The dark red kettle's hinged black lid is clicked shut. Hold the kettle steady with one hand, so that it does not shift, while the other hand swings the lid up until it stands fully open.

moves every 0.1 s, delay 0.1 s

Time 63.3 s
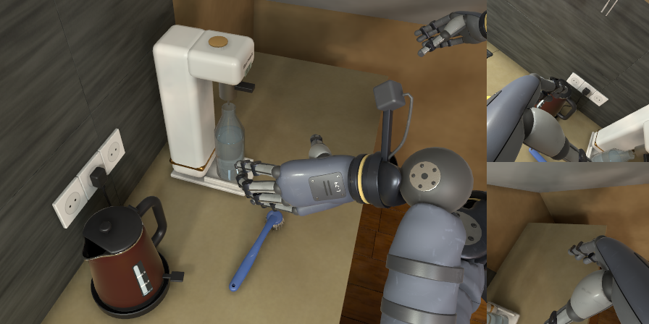C545 R599627468424564510526517595096t515488623i521606624m504606625r487607622l472604602e701613467 L513609360472546585592486538096t515512623i521394624m504394625r487393622l472396602e541638270

hold
Lt500501499i500498499
Lt500508497i500491496m500495498r500498499
Lt499515492i500484491m500490494r500492495l499495497
Lt501520487i500478485m500481487r500485490l499489492
Lt502518486m500481486r500483488l498482484
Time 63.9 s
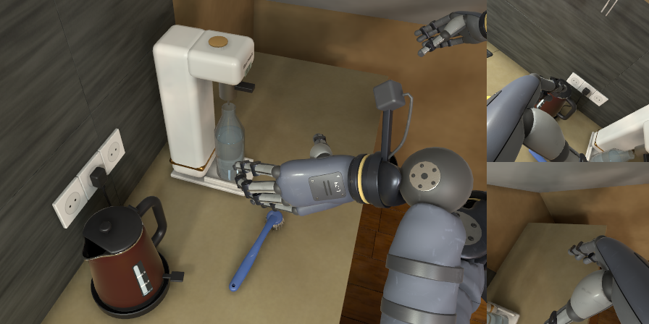C545 R599627468424564510526517595096t515488623i521606624m504606625r487607622l472604602e701613467 L513609360473546585592486537096t515522619i521386620m504387622r487389619l471393601e541638270

Lt500511490i500489489l499486487
Lt499506494m500493494r500492494
Lr500494495l499496495
Lt500500499l499497496
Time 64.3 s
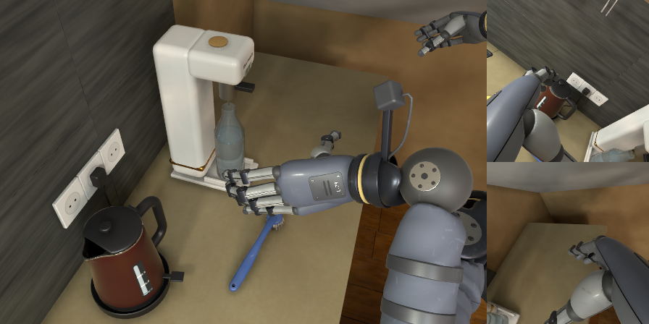C545 R599627468424564510526517595096t515488623i521606624m504606625r487607622l472604602e701613467 L513609360473546585592486537096t515536607i521371608m504370609r487373608l470378587e541638270

L493495502499503498500
L483488506496507495500r500499499
L471484509494510492500
L462483511493511491500
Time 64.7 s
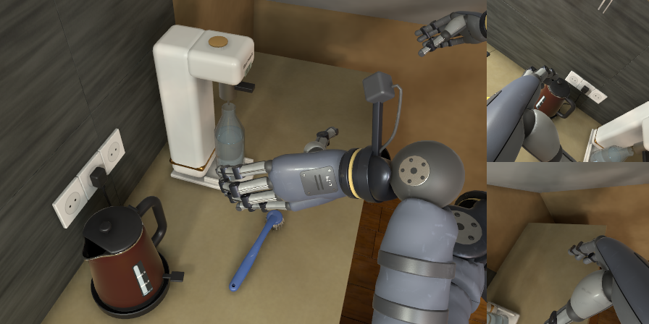C545 R599627468424564510526517595096t515488623i521606624m504606625r487607622l472604602e701613467 L507605362483552584594481530096t515537606i521370607m504370608r487369605l470377585e535634273

L456485510493512490500
L452488508493512489500
L448493506494512489500
L446498504494512489500
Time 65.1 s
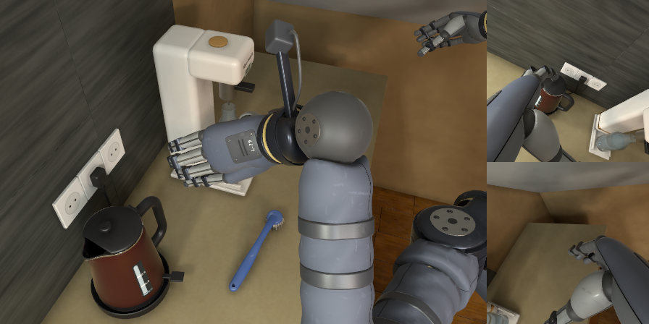C545 R599627468424564510526517595096t515488623i521606624m504606625r487607622l472604602e701613467 L490601365505560580594470517096t515537606i521370607m504370608r487369605l470376585e523627284

L445504503495512489500
L446510502497512490500
L449517500499513491500
L452522498501514492500
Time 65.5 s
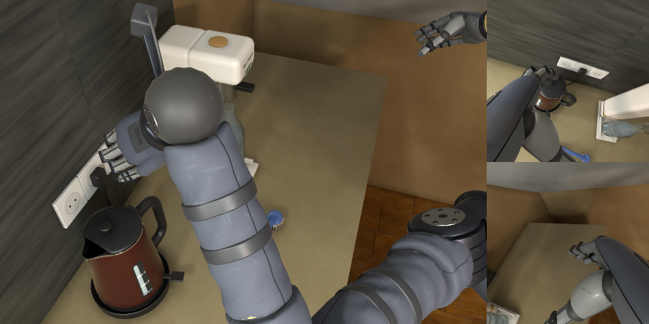C545 R599627468424564510526517595096t515488623i521606624m504606625r487607622l472604602e701613467 L468604366530562572590455501096t515537606i521370607m504370608r487369605l470376585e514623296

L456526498504514493500e489491520
L459531498507514494500e488494521
L463536496510513497500e487504519
L467541495511512499500e485514520
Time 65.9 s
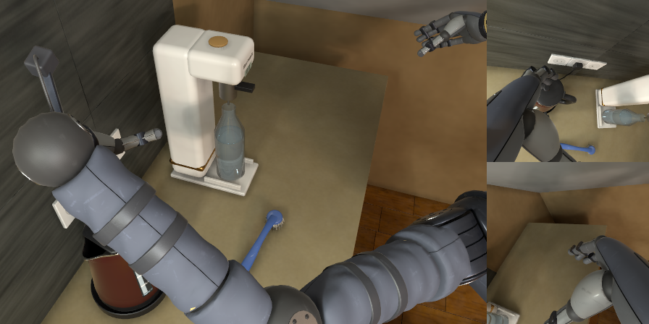C545 R599627468424564510526517595096t515488623i521606624m504606625r487607622l472604602e701613467 L450616365552553567582447478096t515537606i521370607m504370608r487369605l470376585e508622305

L472543494512510500500
L476545492513507501500
L480545491514505503500
L483546490514503504500
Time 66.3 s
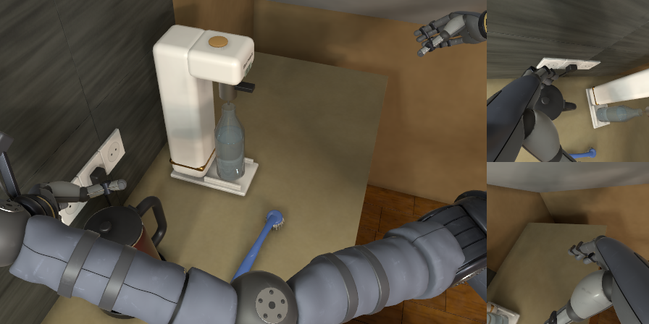C545 R599627468424564510526517595096t515488623i521606624m504606625r487607622l472604602e701613467 L439634362561540568578454458096t515537606i521370607m504370608r487369605l470376585e503631311

L485547489514501504500
Re500500500 L486549486515498505500e498541501
Re500499500 L488549487514496505500e500547501
L491545489512495505500e504544501
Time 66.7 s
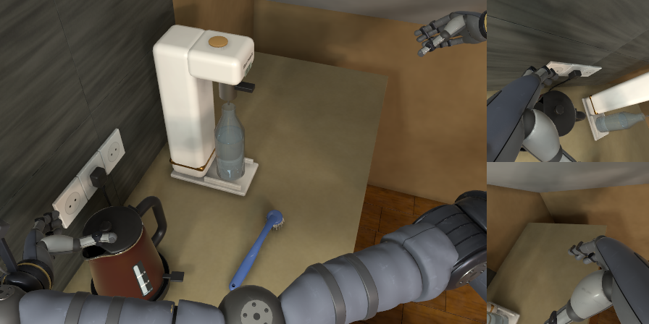C545 R599627468424564510526517595096t515488623i521606624m504606625r487607622l472604602e701613467 L433655357559529576581470449096t515537606i521370607m504370608r487369605l470376585e502647312

L494540487511494505500
L496540485511493505500
L496542483511490506500
L496543482511488506500
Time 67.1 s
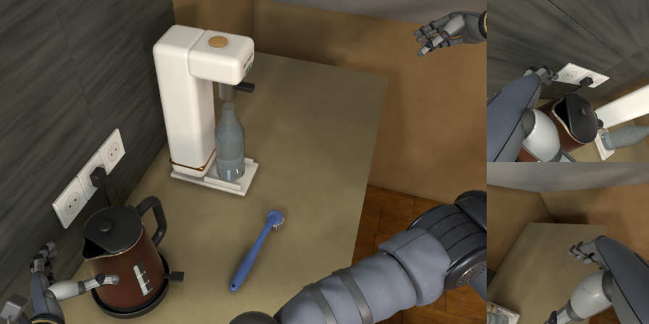C545 R599627468424564510526517595096t515488623i521606624m504606625r487607622l472604602e701613467 L429672351549519585587484453096t515537606i521370607m504370608r487369605l470376585e506664310

L497540481511486505500
L498535483510486504500
L499530483509486504500
L500519488506490503500
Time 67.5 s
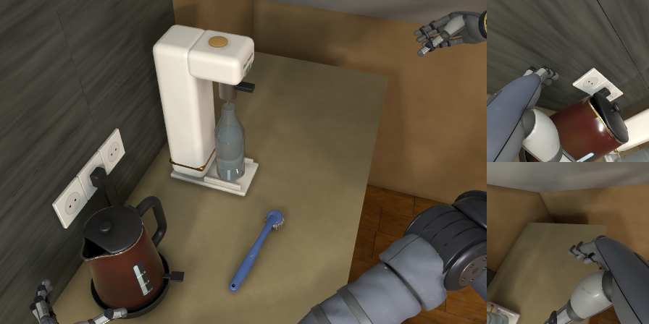C545 R599627468424564510526517595096t515488623i521606624m504606625r487607622l472604602e701613467 L427689344529508595596497471096t515537606i521370607m504370608r487369605l470376585e514680307

L501508495
hold
L500500500500500500500
hold
L500501508
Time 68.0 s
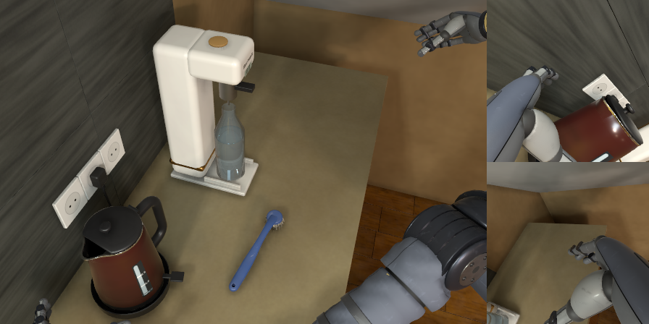C545 R599627468424564510526517595096t515488623i521606624m504606625r487607622l472604602e701613467 L427692342523505597597500477096t515537606i521370607m504370608r487369605l470376585e516682306

L502503521e506510500
L504505533e510516501
L505505540
L506505542
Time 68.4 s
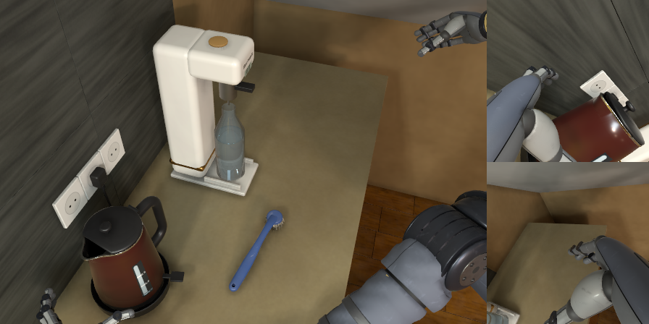C545 R599627468424564510526517595096t515488623i521606624m504606625r487607622l472604602e701613467 L428694354523505597597500477096t515537606i521370607m504370608r487369605l470376585e519688307

L508503541t500499501i500502501m500501501r500501501l500500501
L508502535t500492507i500510508m500509508r500509508l502509509
L507501527t500488510i500512510m500512510r500512510l502511511
L505501520i500512509m500512509r500512509
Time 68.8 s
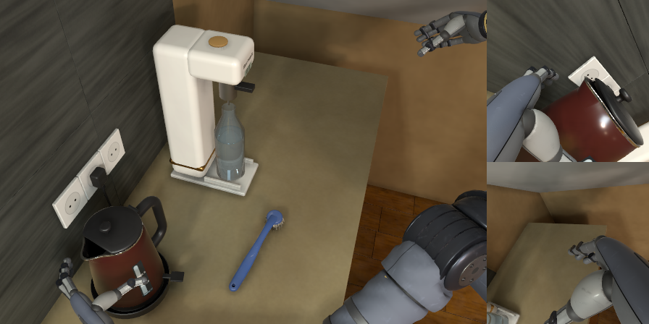C545 R599627468424564510526517595096t515488623i521606624m504606625r487607622l472604602e701613467 L431695368523505597597500477096t515533609i521375611m504374612r487374609l471381590e523694310

L504501516t500492506i500513509m500513509r500513509l501510508
L502500510t500495503i500512507m500512507r500512507l500504504
L501500505t500500501i500500499m500499499r500504502l500502501
Lt499502497i500498497m500497496
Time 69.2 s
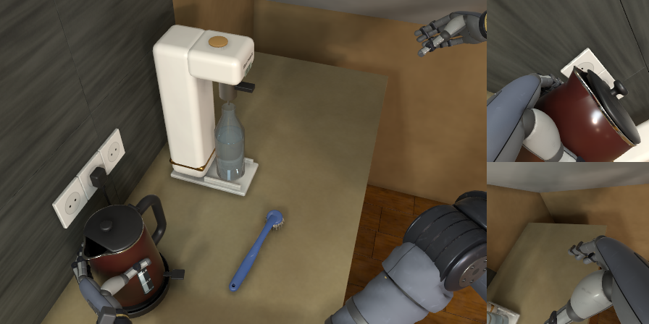C545 R599627467424564510526517595096t515488623i521606624m504606625r487607622l472604602e701613467 L432695373523505597597500477096t516524616i521389622m504387623r487387619l472390599e524696311

Lt499500499i500501500m500501499r500502501l500501500
L501500499t500493502i500506503m500505502r500501500l500502502
L501500498t500493504i500507504
L500500498t500494503m500503502r500502501l500502502
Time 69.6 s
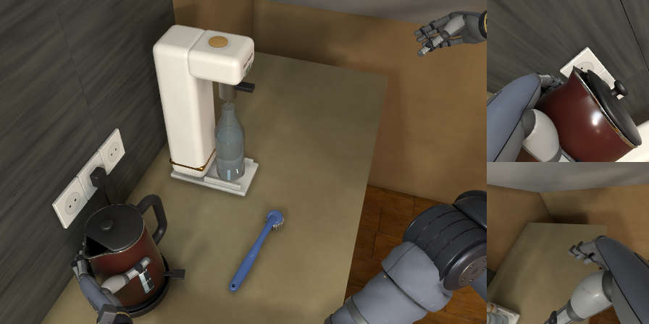C545 R599627468424564510526517595096t515488623i521606624m504606625r487607622l472604602e701613467 L432695374523505597597500477096t515522617i521389621m504387621r487386618l472394601e524696311

L500500498t500494503i500507503m500505502r500502501l500501501
Lt499492503i500508503m500506502
L500499498t499490503i500509503m500507502r500504501l500501501
Lt499489503i499510503m500507502
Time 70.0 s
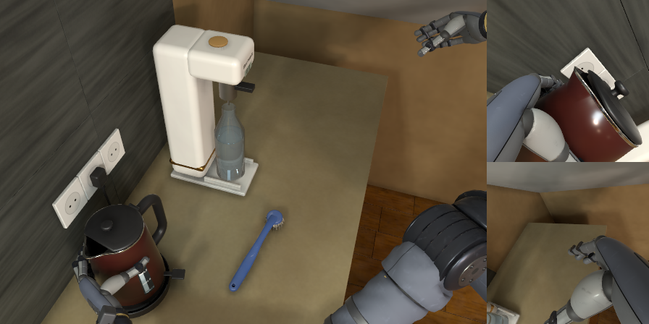C545 R599627468424564510526517595096t515488623i521606624m504606625r487607622l472604602e701613467 L432695373523505597597500477096t516521618i521390622m504388622r487387618l472395602e523696311

Lt499489503i499511504m500508502
Lt499488503l500502501
Lt498487504i500512504
hold
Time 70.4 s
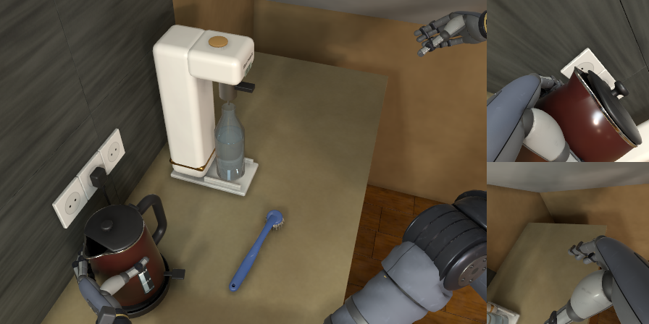C545 R599627468424564510526517595096t515488623i521606624m504606625r487607622l472604602e701613467 L432695373523505597597501477096t516520619i521390622m504388623r487387618l472396602e523695311

Lt498485504i500513504m500509502l500502501
Lt498483505
L503499500t498482505i499513504r501504501
L507499502500502499500t498481505i499514504
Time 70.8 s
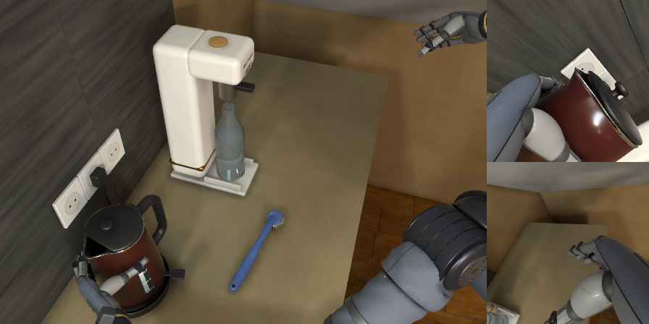C545 R599627468424564510526517595096t515488623i521606624m504606625r487607622l472604602e701613467 L432695373523505597597501477096t516521619i521391622m504389623r487388618l472397603e524696311

L512499505500503499500
L516499507500504500500t498479504i500516504m501510501
L521500510500506499500r500505502l499503502e507503493
L525502513500507498500
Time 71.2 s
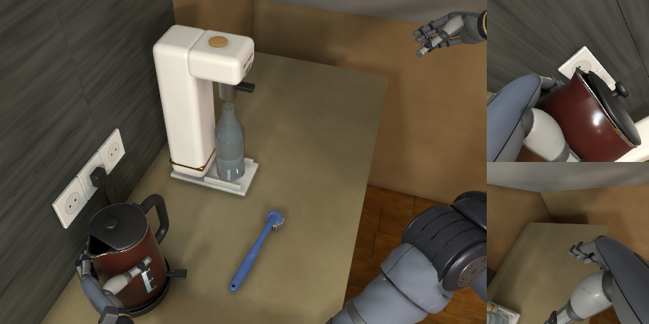C545 R598627467424564510526517595096t515488623i521606624m504606625r487607622l472604602e701613467 L435694373525505597597502475096t514518620i522389622m505387622r489386617l474394601e526697309

L528504515499508497500t502478504m499513503r499504502l497504503
L530507516499509496500
L528504515500508496500t500479504m499513503l498504502
L522499511501506498500t495478504i500518505l501500500
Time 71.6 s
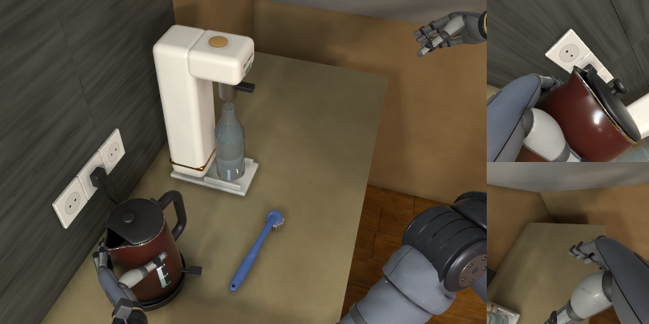C545 R599627468424564510527517595096t515488623i521606624m504606625r487607622l472604602e701613467 L445695379534506594594501466096t516518620i521388621m504386622r488385618l473395602e529699308

L521499509501507498500
L521499509501507499500t495476504m501511502
R502500500 L523499511500507500500
R503500501 L524500512500506500500
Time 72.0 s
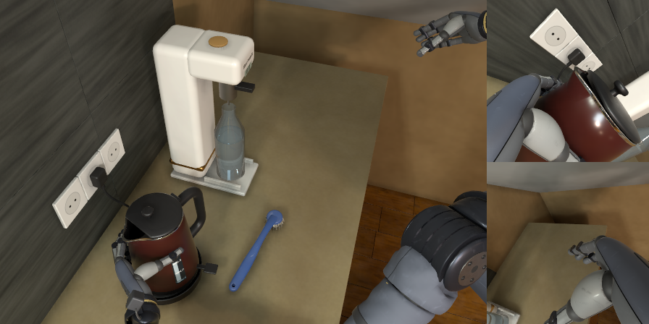C545 R599627468424564510526517595096t515488623i521606624m504606625r487607622l472604602e701613467 L454695383542505591591500458096t514518620i522388621m504386622r488385617l474394601e532700307

L524501512500506500500t495477504i500518505e506502496
L523501511500507499500
L521501510500506499500t494476504r500504501l500501501
L518501508500505500500
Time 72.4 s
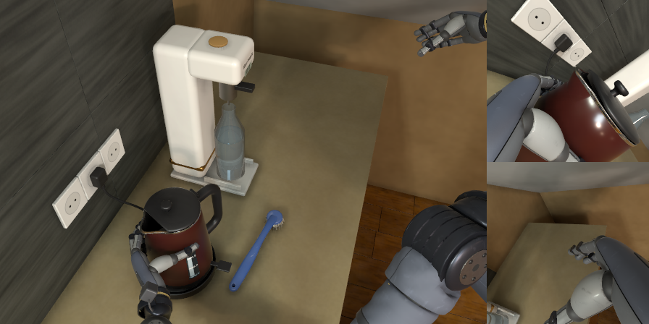C545 R599627468424564510526517595096t515488623i521606624m504606625r487607622l472604602e701613467 L461695386548505588588500452096t514518620i522388621m505386622r488385617l474393601e534701305

L513501506500504500500
hold
Lt494476504r500503501l500501501
R501500500
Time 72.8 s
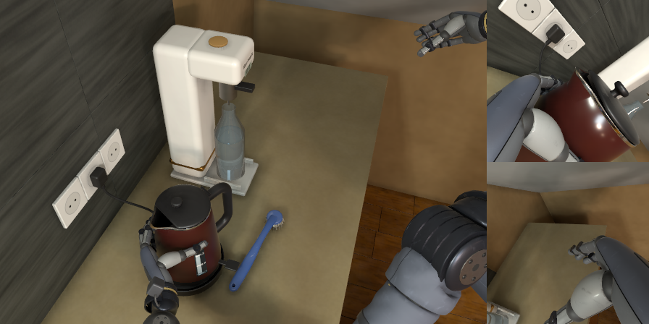C545 R599627468424564510526517595096t515488623i521606624m504606625r487607622l472604602e701613467 L464695387550505586586500449096t513518620i522388621m505386622r489384617l474393600e535702305

Li500517505
L504501502t497489503i500508503m500505501r500502501l500501500
L503501501t501500500i499500500m499500500r499500500l499500500
L502501501t500502499i500498499m500499499r500498499l500498499
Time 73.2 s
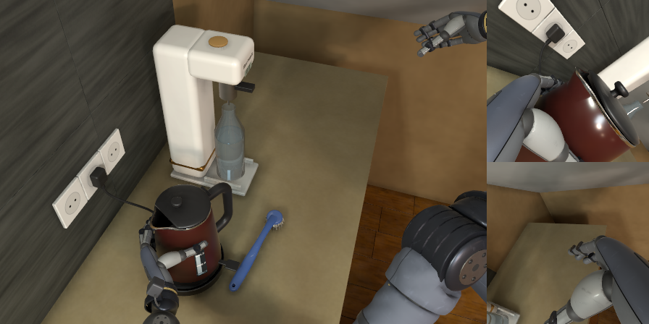C545 R599627468424564510526517595096t515488623i521606624m504606625r487607622l472604602e701613467 L464695387551505586586500449096t513518620i522388621m505385622r489384616l475393600e535701305

Lt500503498i500498498m500498498r500497498l500497498
L500499497t500504498i501498498m501497498r500496497l501497498
L496499490t500507496i500493494m500493494r500492494l500492494
L490497482t500513492i500483486m500490490r499489490l497483483
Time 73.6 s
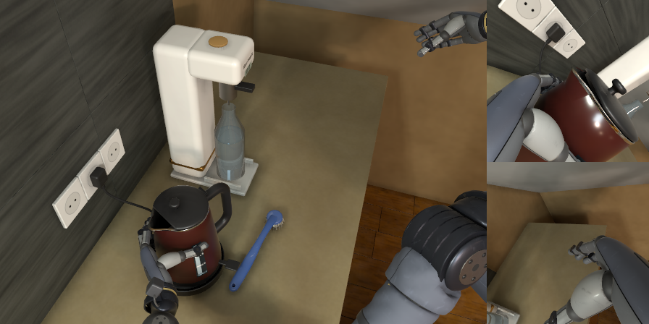C545 R599627468424564510526517595096t515488623i521606624m504606625r487607622l472604602e701613467 L464695386551505586586500449096t513522618i522384618m505382620r489380614l474390598e534701305

L485495475t499512490i499486488m499490490r499490491l497487487
L484488475498501502500t500509492i499492493m499492493l498492492
L485477478495501506500t502504495r500498498l499497496
L490471488492502509500
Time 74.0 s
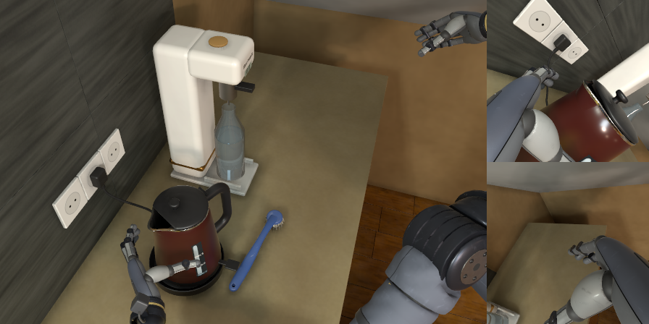C545 R599627468424564510526517595096t515488623i521606624m504606625r487607622l472604602e701613467 L458691377552508585585501448096t513535608i521370606m504370609r488369604l470377585e529695303

L497474499489503511500
L502478506488503513500e489478489
L503481509488502514500e491480489
L504483510488502514500
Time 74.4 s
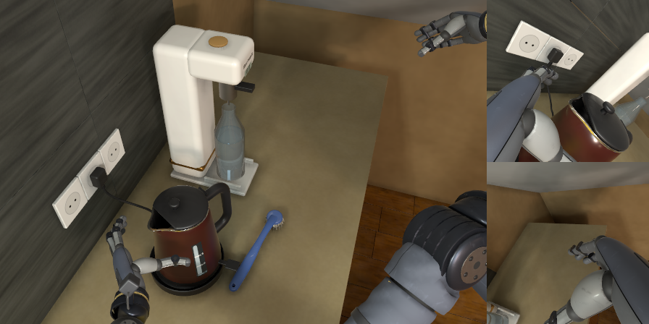C545 R599627468424564510526517595096t515488623i521606624m504606625r487607622l472604602e701613467 L457681376552530580583507444096t515536606i521370607m504369608r488369604l469375583e524686298

L504484510488502513500
L505484509488503513500
L506485509488502514500
L506485509488502514500
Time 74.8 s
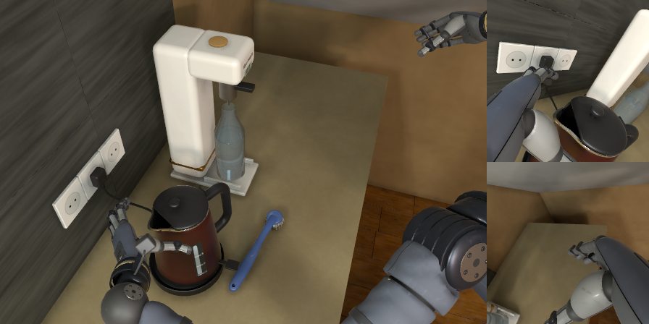C545 R599627468424564510526517595096t515488623i521606624m504606625r487607622l472604602e701613467 L458675380546554571579512440096t515536606i521370607m504369608r488369604l469375583e521679296

L505486508488502513500
L505486507488502513500
L506486507488501514500
L507487508488501514500e495484497
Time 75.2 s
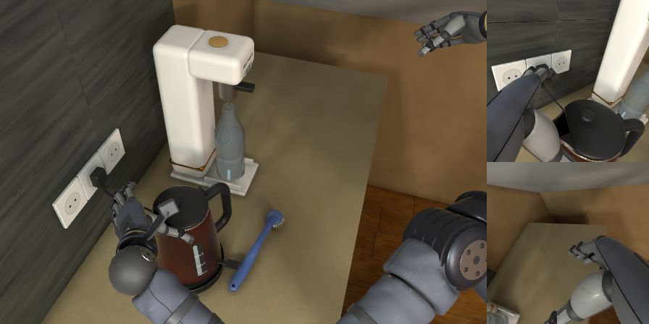C545 R599627468424564510526517595096t515488623i521606624m504606625r487607622l472604602e701613467 L460670382534574558574516435096t515536606i521370607m504369608r488369604l469375583e518672295

L507487507488502514500t500499500i500501501m500502501r500501501l500501501e494482498
L507488507488502514500t500492507i500510508m500510508r500509508l502507509
L507488507488501513500t500488510i500512510m500513510r500512510l503510511
L508488506488501513500i500512509m500512509r500512509l502508509
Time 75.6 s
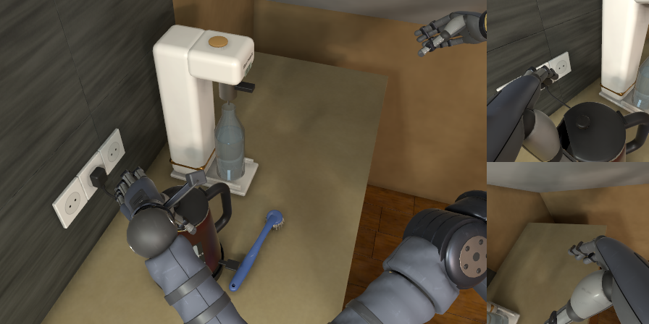C545 R599627468424564510526517595096t515488623i521606624m504606625r487607622l472604602e701613467 L462665385518588543569519430096t515533610i521375611m504375613r488374608l470378587e515666295

L508488506488501514500t500492505i500512508m500512508r500512508l501509508
L508489506488501514500t500495503i500512508m500511507r500512507l500511509
L508489505488500514500t500496502m500505503r500506504
L509488505488500514500t500496502m500505502r500504503l500504503
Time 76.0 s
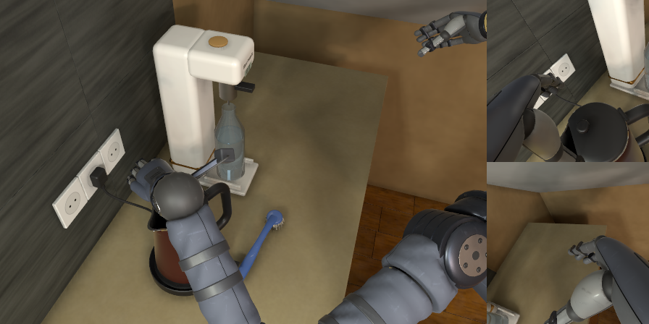C545 R599627468424564510526517595096t515488623i521606624m504606625r487607622l472604602e701613467 L465661387500597526564520426096t515522618i521389622m504389623r488389619l472391599e513660297

L509489506488501514500t500495503m500502501r500502501l500502501
L506492504491501510500t500495503i500502501m500500501
L503496502496500504500t500497501i500505502m500502501
Lt500499501i500501500m500501501
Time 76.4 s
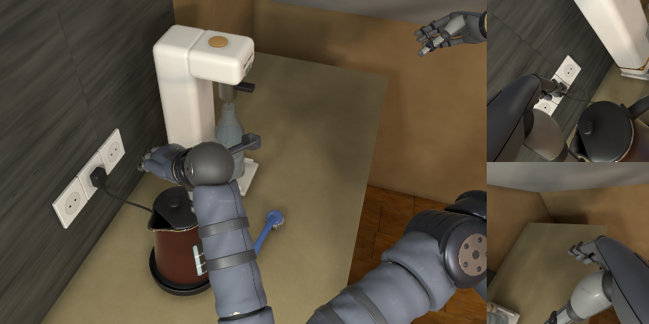C545 R599627468424564510526517595096t515488623i521606624m504606625r487607622l472604602e701613467 L467657388483598512561520423096t515517621i521393624m504391624r488392621l473397603e510656299

Lt500495501i500502500m500502500
Lt500498501i500497499m501500500
Lt500498501m500499500
R501503501e500503500 Lm500499500e500500500
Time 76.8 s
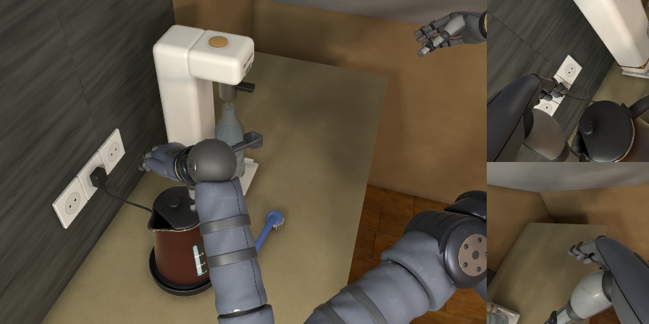C545 R599627468424564510526517595096t515488623i521606624m504606625r487607622l472604602e701613467 L467657388483598511561519423096t515513622i521394624m504393625r488392621l473398603e510656299

R500506500e500507500 Le499502501
R500508500e500509500 L500499500e497504503
R500510500e500511500 Le497506504
R500513500e500513500 Le496507505
